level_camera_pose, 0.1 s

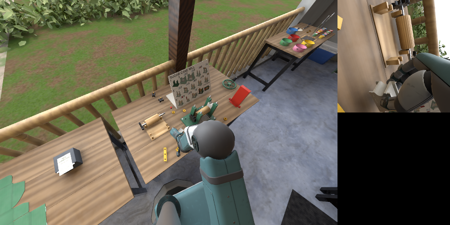R 70 814 337, 35 85 38, -74 0 67, 24, tips 15 27 125, 22 65 126, 4 66 125. Base. Head 68 57. Camera 1628, 0 84 54, 100 0 0
R518703334535585538426500567024t500500500i500500500m500500500 B500500500 E500500

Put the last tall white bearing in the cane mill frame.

R518698334535585538426500567009t502520494i499486496m500495498
